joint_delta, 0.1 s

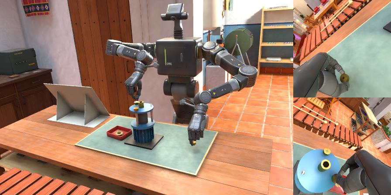R joints 103 18 -102 92 65 -83 96, 539 -42 1091, 0 1 -100, 95 -32 -1, 0, tips 20 41 121, 17 51 122, 7 45 63, -10 43 56, -22 42 51. L joints 60 52 -77 93 42 -53 52, 546 278 894, 0 0 -100, -100 0 0, 10, tips 15 -29 125, 16 -65 125, 6 -44 66, -10 -42 59, -21 -40 53. Torso joints 376. Base. Camera 1573 611 1519, -82 -47 -33, -47 88 -7

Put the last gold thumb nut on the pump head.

R519538515521515498461500t496493502i499507502m500499505r500498503l500500502 L535502522543516419526490t500495499i501505499m500500500r500500500l500500500 B500500500
